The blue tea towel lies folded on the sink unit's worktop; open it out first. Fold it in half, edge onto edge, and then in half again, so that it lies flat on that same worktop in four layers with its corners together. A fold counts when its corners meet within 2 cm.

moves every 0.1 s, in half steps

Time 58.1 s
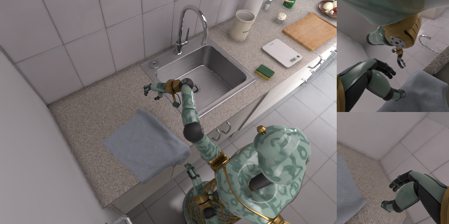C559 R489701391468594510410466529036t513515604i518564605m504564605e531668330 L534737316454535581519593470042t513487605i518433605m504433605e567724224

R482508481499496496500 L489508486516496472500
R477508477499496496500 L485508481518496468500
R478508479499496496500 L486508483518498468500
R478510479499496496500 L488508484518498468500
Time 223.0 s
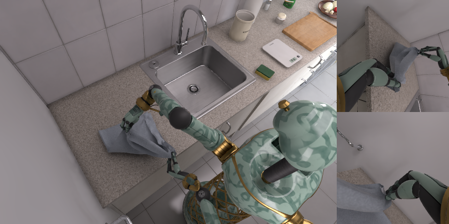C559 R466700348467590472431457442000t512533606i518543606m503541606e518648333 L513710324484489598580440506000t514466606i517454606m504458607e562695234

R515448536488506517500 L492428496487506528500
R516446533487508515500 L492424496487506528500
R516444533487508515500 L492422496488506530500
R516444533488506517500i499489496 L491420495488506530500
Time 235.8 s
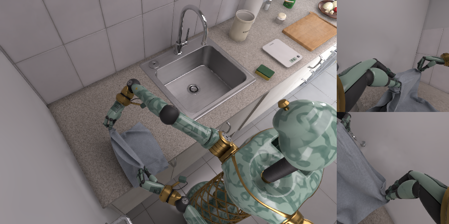C559 R448702351467590472451458424000t513534606i519542606m503540606e510665345 L485708308460533585589537527000t514466606i517454607m504458607e561695237

R529518518510486500500 L528522519476508518500
R528520516510486503500 L526522518478508517500
R528524516511484501500 L526524518477508516500
R529526515513482500500 L526524518475504517500
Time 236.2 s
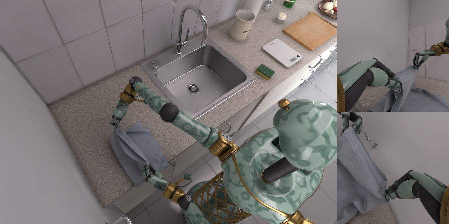C559 R453706355469591474459463417000t512534606i519542606m503540606e510668349 L490714312460541582585551516000t514466606i517454607m504458607e561697238

R529528515514480502500 L528524519475504517500
R529528515514480502500 L529524518477504516500
R529528515516480501500 L528526516475504514500
R529528515516480501500 L528526516474502515500
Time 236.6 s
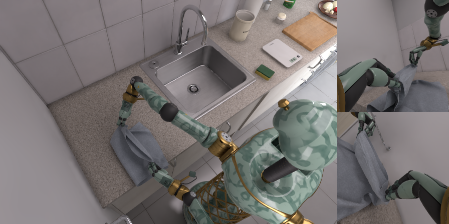C559 R458714360472594481474473407000t512534606i519542606m503541606e510672352 L495720316456552573577564501000t514466606i517454607m504458607e561695240

R530530512514480502500 L528524516475502517500e496506518
R530528512511482501500 L526522518477504516500e500516513
R521516507508490501500 L519514511486502508500
hold
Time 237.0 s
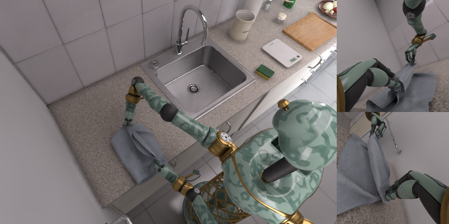C559 R463719364473595485486481403000t512534606i519542606m503541606e510675353 L499725319451558565570571489000t514466606i517454607m504458607e560697242

hold
hold
hold
hold
L503498500
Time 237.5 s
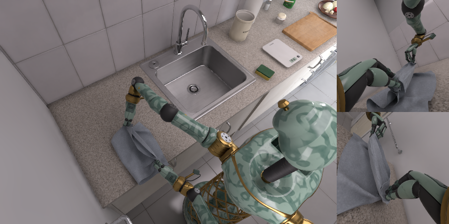C559 R463719363473595486486481403000t512534606i519542606m503541606e510675353 L499725319451559565570570489000t514466606i517454607m504458607e560697242

hold
hold
R508498497500498500500
hold
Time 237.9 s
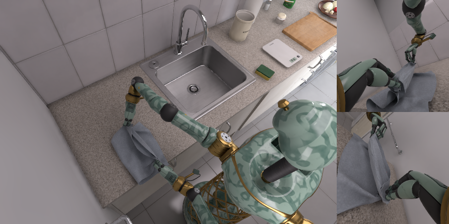C559 R462719363473595486486481403000t512534606i519542606m503541606e511675353 L499725319451559565570570489000t514466606i517454607m504458607e560697242

R508502497 L504500499497500502500
R513508500504498499500 L510504503492502509500e501510507
R518516504506494498500 L516508508485502517500e503520508
R522520506506492498500 L519510508482502519500e501522512
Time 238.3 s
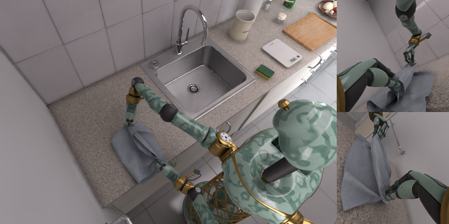C559 R464721364475596487488484402000t512534606i519542606m503541606e510676353 L500726320448559562565574484000t514466606i517454607m504458607e561698243

R521520507506492498500 L517512509480502520500e503522510
R519520505508490497500 L517512509480502520500e505524509
R519520505508490497500 L519512511480502520500e506522508
R521520507506492498500 L517512509479502519500e504522512
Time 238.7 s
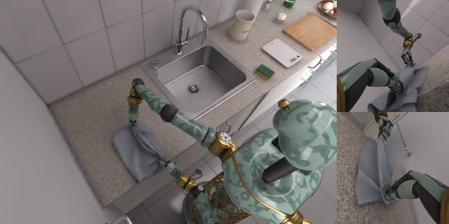C559 R467727367478597490496489401000t512535606i519542606m503541606e510678355 L503730322439559552552580470000t514466606i517454607m504458607e561703244

R519518505506492498500 L516510508479502519500e505520509
R520518502507490499500 L516510508480502520500e506520511
R518518501508488504500 L515512506480502520500e506520511
R517516499506488505500 L514512505479502522500e507520509
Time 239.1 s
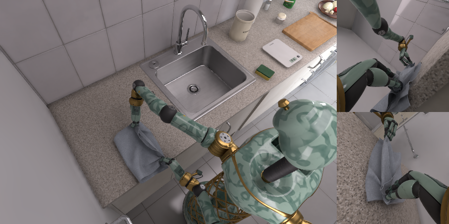C559 R469731369477597493504494400000t512535606i519542606m503541606e510680354 L505732324430557544539581457000t514466606i517454607m504458607e563707245

R516516501508488504500 L514510505479502522500e507520509
R516516501509488505500 L512512506479502522500e507520509
R516516501506490505500 L512512506480502520500e507520512
R512508499504494502500 L510506503489502511500e505512509
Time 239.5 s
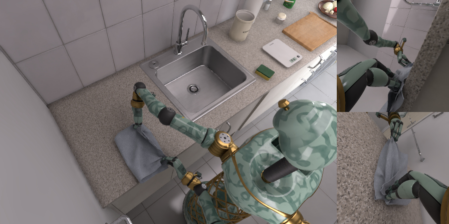C559 R471734369475597497512499401000t512535606i519542606m503541606e509681352 L507735325423552537526579444000t514466606i517454607m504458607e565712246

hold
hold
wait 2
L503496500t500482494i500511496
L502494503t500491497i500504498m499499498e502506506
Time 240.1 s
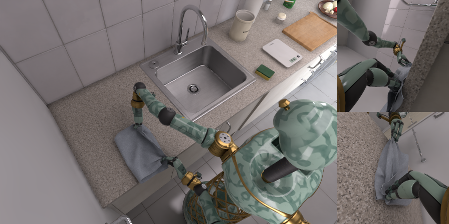C559 R471734369475597497512500401000t512535606i519542606m503541606e509681352 L507735325423552537526579444000t514466606i517454607m504458607e565712246

L502494503t499506499i500492500m499489499e505510506
L504494502t499515499i500485500m499483499e502508506
L504494502t499518498i500484499m500485499e501502507
L501494502t499514499i500490499m500489500
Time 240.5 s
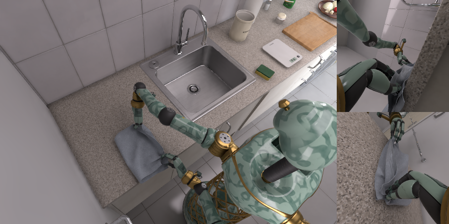C559 R471734369475597497512500401000t512535606i519542606m503541606e509681352 L507733326423552537526579444020t513476605i518442606m503444605e566714246

L500494503498500501500t500506499i500497499m500495500
L502496503t500504500
L502496503
L502494503
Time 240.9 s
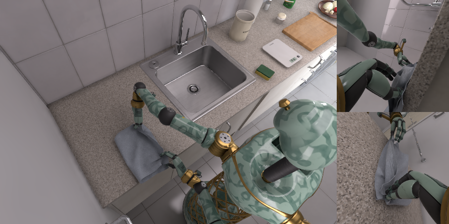C559 R471734370475597497512500401000t512535606i519542606m503541606e509681352 L506733327422552536525578443030t513482604i518439605m503439605e565713247

hold
Lt500500501
Lt500499500
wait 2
L512498496
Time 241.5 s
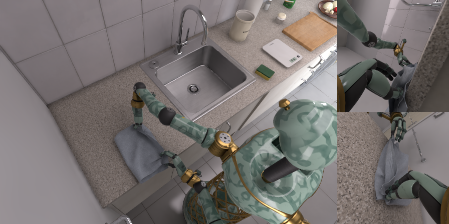C559 R471734369475597497512500401000t512535606i519542606m503541606e509681352 L506732327422552536525578443030t513482604i518439605m503439605e565713247

L521496494
L531496491
L535498486
L538498478
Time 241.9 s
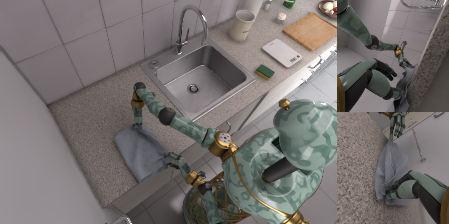C559 R471734369475597497512500401000t512535606i519542606m503541606e509681352 L512732325423552536525578443030t513482604i518439605m503439605e565713243

L539498469
L536494459e511502459
L532488453
L523480449
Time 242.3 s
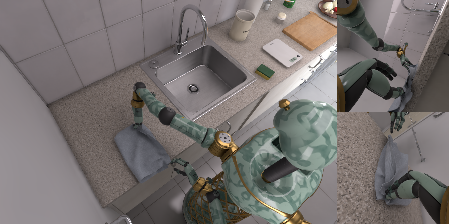C559 R471734369475597497512500401000t512535606i519542606m503541606e509681352 L519730317422552536525578443030t513482604i518439605m503439605e568712233

L515478451
L508484468
hold
hold
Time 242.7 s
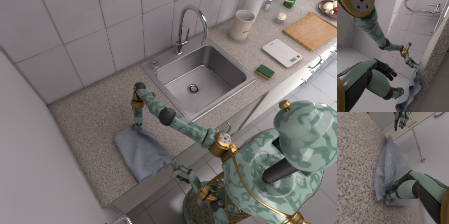C559 R471734369475597497512500401000t512535606i519542606m503541606e509681352 L521727309423552537525578443030t513482604i518439605m503439605e569709227

hold
hold
hold
hold
L502502499
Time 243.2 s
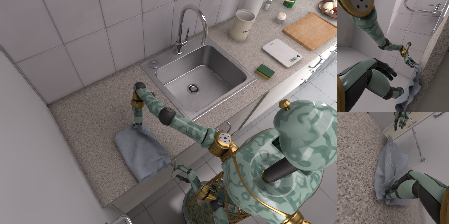C559 R471734369475597497512500401000t512535606i519542606m503541606e509681352 L521727310422552536525578443030t513482604i518439605m503439605e569709227

hold
hold
hold
L497512522506504495500t500505500i500495500m500495500
L493526546513508490500
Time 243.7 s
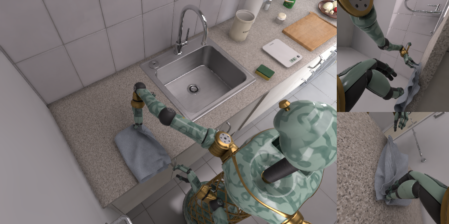C559 R471734369475597497512500401000t512535606i519542606m503541606e509681352 L520728312424552538526579444032t513483604i518438605m503438605e569710228

L492530555516508488500i500496500
L489530551514508489500
L480524543508506494500e500526548
L470516533503502498500e498516547
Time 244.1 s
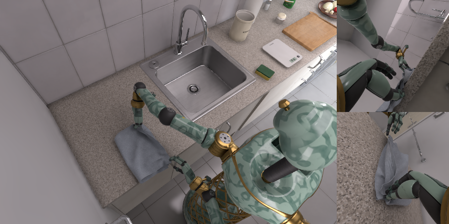C559 R471734370475597497512500401000t512535606i519542606m503541606e509681352 L517735323430553547529582450040t513487604i518434605m503434605e569717239

L473506524
L481498515
L492492506
L498488501
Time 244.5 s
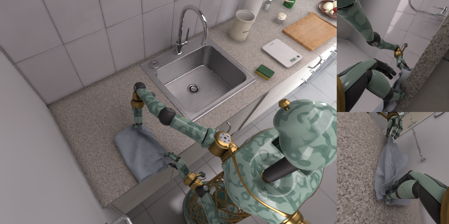C559 R471735370475597497512500401000t512535606i519542606m503541606e509681352 L512735327430554548529582451040t513487604i518434605m503434605e568717244

L498486501
L498488501
L501492502
hold
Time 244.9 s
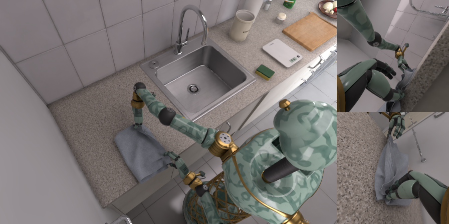C559 R471734369475597497512500401000t512535606i519542606m503541606e509681352 L511733327430554548529582451040t513487604i518434605m503434605e567716244

hold
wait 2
L503494500
L501490502
L498490504500502500500
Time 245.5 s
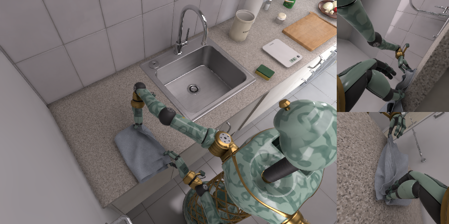C559 R471734369475597497512500401000t512535606i519542606m503541606e509681352 L511732328430553547529582451041t513488604i518434605m503434605e566715244

L495492506
L490494510t500496500
L487498510t500494500
L489500509t500491500
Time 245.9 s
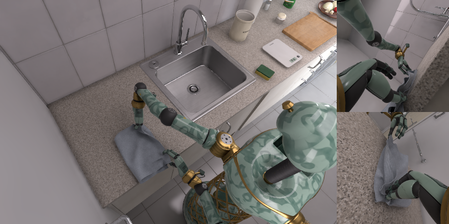C559 R472734369475597497512500401000t512535606i519542606m503541606e509681353 L510731328431554548529582450048t513495604i518434605m503434605e565713246

L491502507t500488500
R497504502 Lt500486500
Lt501485500
Lt502483500
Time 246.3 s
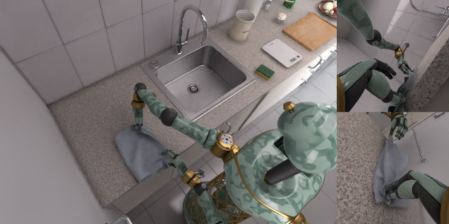C559 R472734368475597497512500401000t512535606i519542606m503541606e509682353 L509731328431555547530581450048t510495604i518434605m503434605e565713246

Lt503482499
Lt505481499
Lt505480499
L496500511502500503500t506478498
Lt506477498
Lt507476497
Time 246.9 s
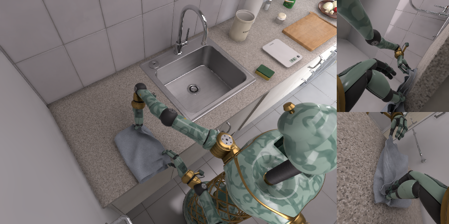C559 R472734368475597497512500401000t512535606i519542606m503541606e509682353 L509731328431555547530581449046t510493605i518434605m503434605e565713246

Lt507476497
Lt507475496
L497498510t507474496
L502498503t507473495
L509496498t507473495
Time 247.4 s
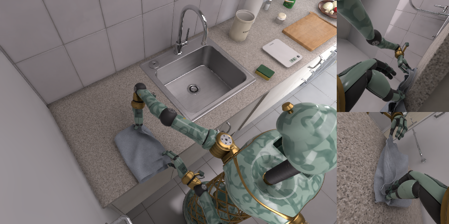C559 R472734369475597497512500401000t512535606i519542606m503541606e509682353 L509731327431555547530581449038t513485604i518434605m503434605e565713246

L512494496t507474494
L511498491t500501500
R506496495 L511496489t496516504
R508496491501498502500 L509496488t495519504
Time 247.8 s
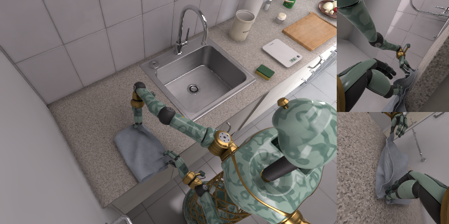C559 R471735370475597497512500401000t512535606i519542606m503541606e509681352 L510731327430554548529582450031t515477604i518434605m503434605e566713243

R508498491
hold
R506500501 L502498503t499503500
hold
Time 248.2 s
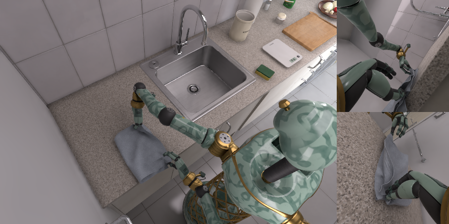C559 R471735369475597497513500401000t512535606i519542606m503541606e509681352 L510731326430554548529582451039t513486604i518434605m503434605e566713242

hold
L504500499
R506498495 Lt500502500i500498500m500498500
L511498491t500508500i500492500m500493500
L519496482i500493500
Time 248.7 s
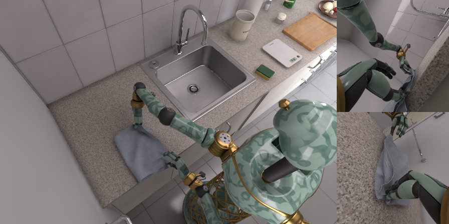C559 R471735369475597497513500401000t512535606i519542606m503541606e509681352 L511731326430553548529582451044t513489604i518432605m503432606e566713242

L523496477e506502478
L522496476e507502479
L508508478501496492500e504500489
L492524483501494482500e502500499
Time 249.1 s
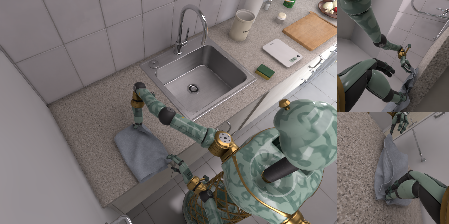C559 R471734369475597497513500401000t512535606i519542606m503541606e509681352 L514730321431554548530582451054t512494604i518427605m503428605e568713236

L483534485502494476500
L482534484502494476500
L481526492502496483500
L479518506
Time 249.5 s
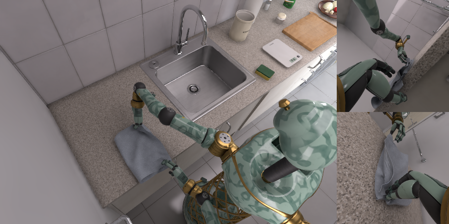C559 R471735369475597497513500401000t512535606i519542606m503541606e509681352 L510738318439565546546576454055t512495604i518427605m503428605e567713237

L480514513
L480512513
L486514508
L495518504
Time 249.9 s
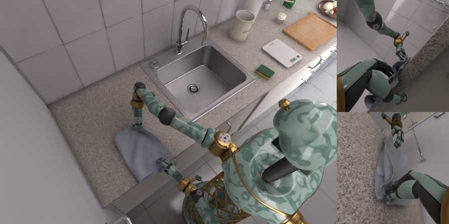C559 R471735370475597497513500401000t512535606i519542606m503541606e509681352 L505742321439565546547576454055t512495604i518427605m503428605e568716242

L501514502
hold
R509500493 L508500497
R511500489 L511500491
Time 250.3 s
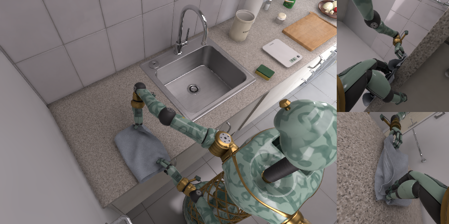C559 R471735369475597497513500401000t512535606i519542606m503541606e509681352 L505743321439565546546576454056t512495604i518426605m503427605e568717243

R515500486 L513500487
R515498483 L513500485
R515498483e500486487 L513500485i500502500m501501499
R516498485e501486492 L513500487
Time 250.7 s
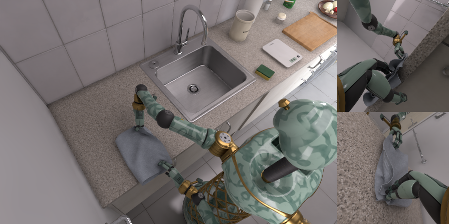C559 R473735366475597497513500401000t512535606i519542606m503541606e507677347 L507743318439565546546576454056t513495604i518425605m503426605e569717239

R513498490e500496497 L509500493i499503500
Re501504504 L505498496m500501500
L503492500
L507482502i500503500
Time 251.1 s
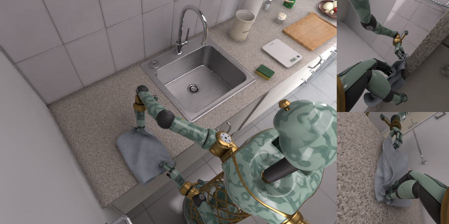C559 R474735365475597497513500401000t512535606i519542606m503541606e507676346 L508743317439565546547576454055t513495604i517427605m504427605e569717238

L521482514499502508500
L536486530498504520500i501500500e508518517
L545488538497506525500i500499500
R506500498 L545490538497506525500
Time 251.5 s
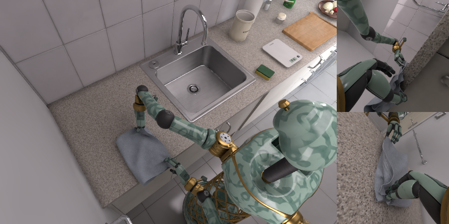C559 R474734365475597497513500401000t512535606i519542606m503541606e507676346 L514739322433559546536580452055t513495604i518428605m504427605e570719240

L530492525498506517500i500499500
L512496509
L503498500501500502500
hold
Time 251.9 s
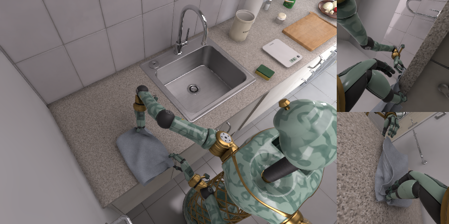C559 R474735365475597497513500401000t512535606i519542606m503541606e507676346 L517738326430554547529582450055t513495604i518427605m504427605e570720242

L504500499
hold
hold
hold
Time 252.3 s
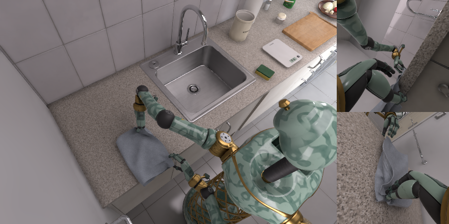C559 R474735365475597497513500401000t512535606i519542606m503541606e507676346 L517738326430553547529582450055t513495604i518427605m504427605e570720242

R502500499
hold
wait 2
L503498500
L495498504
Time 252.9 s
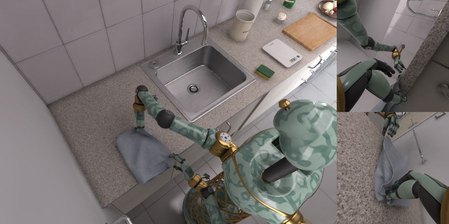C559 R474735365475597497513500401000t512535606i519542606m503541606e507676346 L517738326430554547529582450055t513495604i518427605m504427605e570720242

L489500509500502500500
L489500511
L489496509
R506498498 L494486505
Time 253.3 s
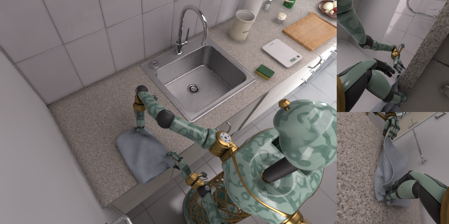C559 R474735365475597497513500401000t512535606i519542606m503541606e507676346 L514738328430554548529582450055t513495604i518427605m504427605e569719245

L498476501
L502470499
L502470499
L502474499
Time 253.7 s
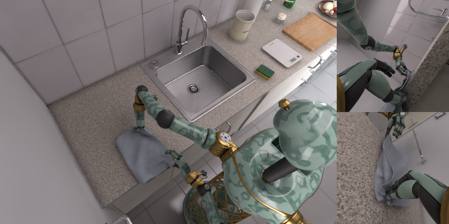C559 R474735365475597497513500401000t512535606i519542606m503541606e507676346 L513733328431554548529582450055t513495604i518427605m504427605e567716244

L500480500
L496488498
L495492496
hold
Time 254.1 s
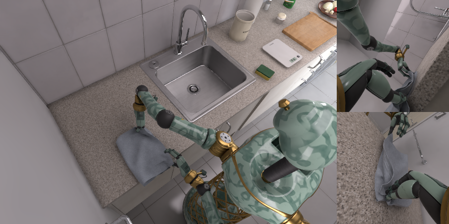C559 R474735365475597497513500401000t512535606i519542606m503541606e507676346 L512730328430554548529582450055t513495604i518427605m504427605e566714243

hold
hold
L503502498t500494500i500505500m500505500
L505504496
L505504496i500505500m500505500
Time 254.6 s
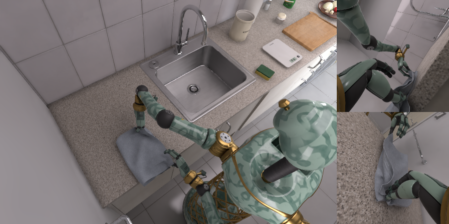C559 R474735365475597497513500401000t512535606i519542606m503541606e507676346 L511730328430554548529582450048t513491604i518431605m504431605e566714243

L505504496t500495500i500505500m500505500
L505504496t500496500i500505500m500505500
L505504496t500496500i500505500m500504500e505510504
L505504496t500496500i500505500m500504500
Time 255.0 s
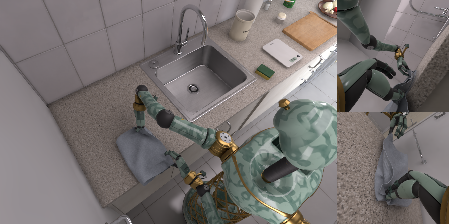C559 R474735365475597497513500401000t512535606i519542606m503541606e507676346 L512731327430554548529582450038t513487604i518436605m504436605e567715243

L505504496t500496500i500505500m500504500
L505504496t500496500i500505500m500504500
L505504496t500496500i500505500m500504500
L505504496t500496500i500505500m500504500
